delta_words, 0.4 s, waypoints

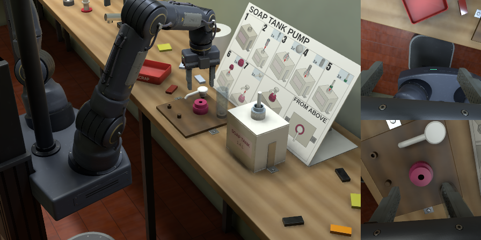R 53 911 1563, 0 100 0, 97 0 26, 61. L -217 726 1750, 0 100 0, 62 0 -78, 110. Base. Camera 1024, -1 56 83, 100 1 0

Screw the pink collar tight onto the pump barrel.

R right 1 down 68 near 1 ccw 5 L right 0 B500500500
